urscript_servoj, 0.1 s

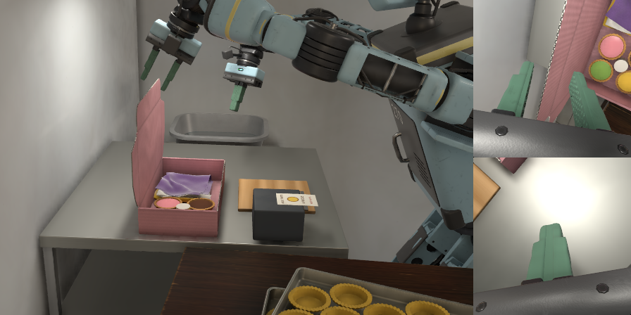R joints 131 49 -105 104 101 -60 -2, 546 -186 174, 25 34 -91, 82 -57 1, 0. L joints 132 14 -89 50 84 -83 -54, 718 147 320, 46 -1 -89, -89 0 -46, 39. Torso joints 433. Base. Camera 509 1333 580, 2 -94 -35, -100 -3 3
servoj([2.2927, 0.8562, -1.8411, 1.8185, 1.7624, -1.0540, -0.0372]) # right
rq_move(255) # right
servoj([2.2974, 0.2442, -1.5575, 0.8687, 1.4691, -1.4439, -0.9398]) # left
rq_move(165) # left
set_torso([0.433])
set_base([0.000, 0.000, 0.0000])

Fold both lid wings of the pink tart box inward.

servoj([2.2945, 0.2343, -1.5565, 0.8494, 1.4642, -1.4345, -0.9546]) # left
